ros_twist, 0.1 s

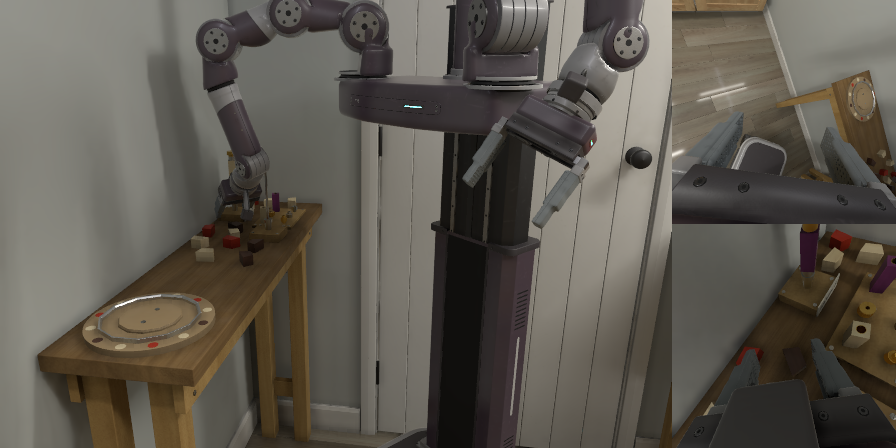R 254 -500 68, -7 -74 -67, -99 10 0, 65. L 270 373 283, 55 -21 -81, 20 -91 37, 94. Base. Camera 845 806 463, -55 -78 -30, -81 58 -1

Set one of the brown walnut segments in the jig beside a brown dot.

right_twist: {linear: {x: 0.000, y: 0.000, z: 0.000}, angular: {x: 0.00, y: 0.00, z: 0.00}}
right_gripper: {position: 0.065}
left_twist: {linear: {x: -0.001, y: 0.004, z: -0.001}, angular: {x: 0.00, y: 0.00, z: 0.00}}
left_gripper: {position: 0.094}
cmd_vel: {linear: {x: 0.000, y: 0.000}, angular: {z: 0.00}}
